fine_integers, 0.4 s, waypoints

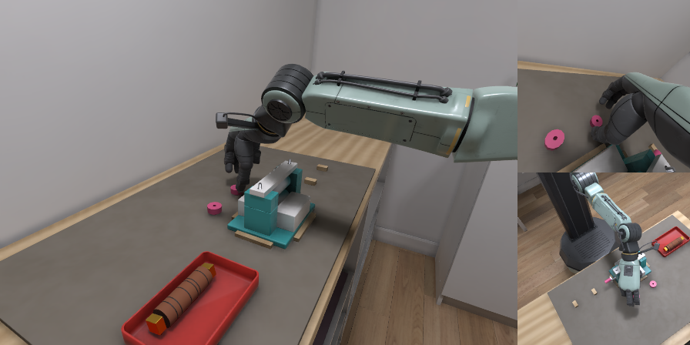R 833 -102 58, 21 -3 -98, 67 -72 16, 55, tips 20 19 148, 31 93 150, 8 93 150, -13 49 80. Camera 522 415 334, 41 -82 -41, -89 -46 2
83319,-10155,5774,28118,11208,2806,5453,1957,1942,14809,3052,9285,14978,838,9325,14961,-1335,4871,7961

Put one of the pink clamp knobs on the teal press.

83404,-10312,3450,28955,11535,562,3084,1965,3294,14814,3051,7995,14980,835,8033,14961,-1333,4893,7912
